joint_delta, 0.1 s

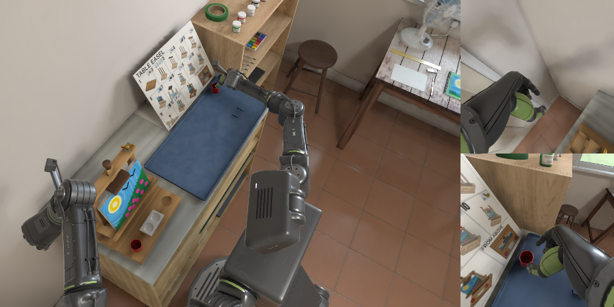R joints 70 69 -79 59 47 -51 107, 556 -689 81, 50 0 -87, 0 -100 0, 29, tips 15 16 124, 15 77 125, 7 44 74, -10 41 66, -22 39 59. L joints 137 38 -115 91 86 -98 110, 536 275 379, 19 -9 -98, -42 -91 0, 15, tips 15 -26 125, 15 -68 126, 6 -44 74, -10 -41 66, -21 -39 60. Torso joints 422. Base. Camera 49 358 1276, 19 -51 -84, -87 -49 10

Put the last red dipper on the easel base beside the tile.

R489466500451498521497499t500500500i500499500m500500500r500500500l500500500 L500500500499500500500499t500500500i500500500m500500500r500500500l500500500 B500500500
